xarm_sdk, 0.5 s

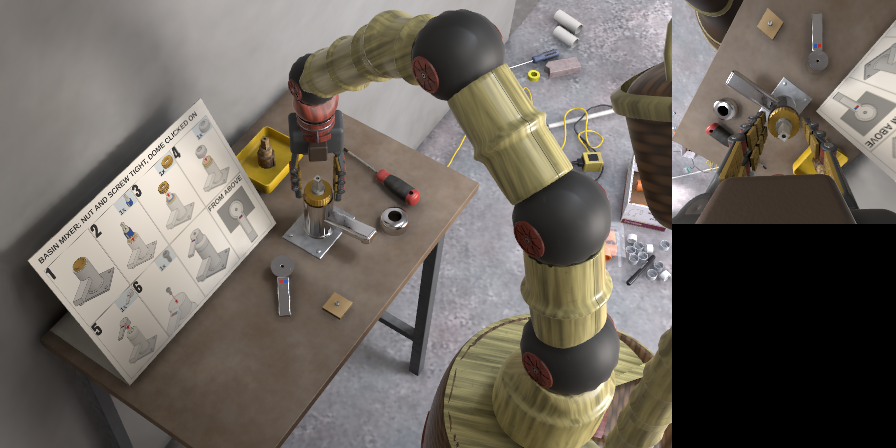R 490 -354 131, 0 0 -100, 94 34 0, 57. Base. Camera 171 661 1493, 16 -56 -81, -96 -27 0
arm.set_servo_cartesian([489.7, -354.2, 130.8, -179.9, -0.1, 110.2])
arm.set_gripper_position(367)
base.move(0.0, 0.0, 0.0)

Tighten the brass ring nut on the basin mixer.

arm.set_servo_cartesian([489.5, -354.3, 130.3, -180.2, 0.4, 123.2])
arm.set_gripper_position(251)
base.move(0.1, -0.1, 0.0)
